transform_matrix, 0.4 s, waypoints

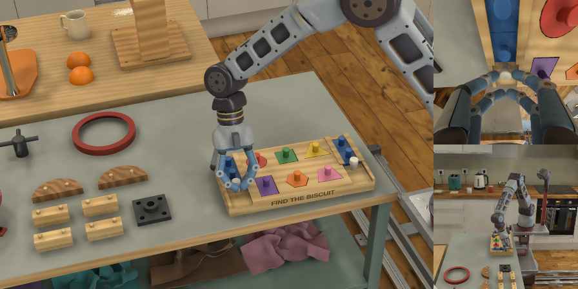R 766 -215 66, 2 34 -94, -100 6 0, 20, tips 18 -18 146, 18 18 147, -18 8 143, -18 -9 143. Base. Camera 1068 931 1126, -17 -76 -62, -97 26 -5
matrix: -0.053 -0.998 0.023 0.766 -0.939 0.057 0.340 -0.215 -0.341 -0.004 -0.940 0.066; gripper: 0.020; thumb: 0.018 -0.018 0.146; index: 0.018 0.018 0.147; middle: -0.018 0.008 0.143; ring: -0.018 -0.009 0.143
base: 0.000 0.000 0.000

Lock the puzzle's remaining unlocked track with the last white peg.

matrix: -0.052 -0.998 0.023 0.766 -0.940 0.057 0.336 -0.215 -0.337 -0.004 -0.942 0.091; gripper: 0.051; thumb: 0.018 -0.035 0.146; index: 0.018 0.034 0.146; middle: -0.018 0.034 0.146; ring: -0.018 -0.033 0.146
